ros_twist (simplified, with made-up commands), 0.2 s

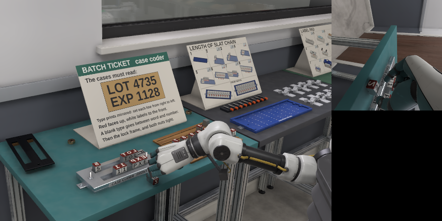R 518 -316 41, 56 -50 -67, 67 74 1, 19, tips 15 23 124, 15 70 125, 6 43 74, -10 40 66, -21 39 60. Base. Camera 427 636 637, 7 -92 -38, -99 -9 5

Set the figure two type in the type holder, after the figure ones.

twist: {linear: {x: 0.000, y: 0.001, z: -0.025}, angular: {x: 0.00, y: 0.00, z: 0.00}}
gripper: {position: 0.019}
thumb: {thumb_x: 0.000, thumb_y: 0.000, thumb_z: 0.000}
index: {index_x: 0.000, index_y: 0.000, index_z: 0.000}
middle: {middle_x: 0.000, middle_y: 0.000, middle_z: 0.000}
ring: {ring_x: 0.000, ring_y: 0.000, ring_z: 0.000}
little: {little_x: 0.000, little_y: 0.000, little_z: 0.000}
cmd_vel: {linear: {x: 0.000, y: 0.000}, angular: {z: 0.00}}
